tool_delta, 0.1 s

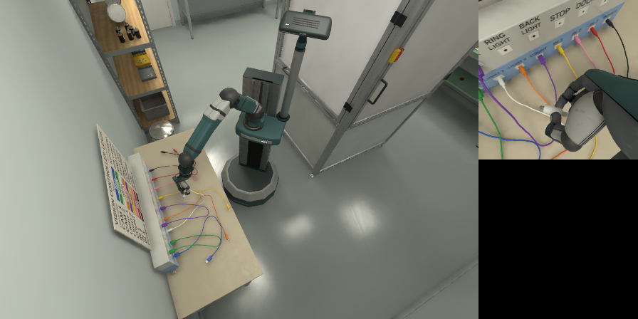R -277 1099 476, 27 74 -62, -68 60 43, 1, tips 18 35 106, 19 57 108, 6 45 63. Base. Camera 1283, 1 84 54, 100 -1 0

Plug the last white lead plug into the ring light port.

R515506508501513510499t501510495i501491495m500500500
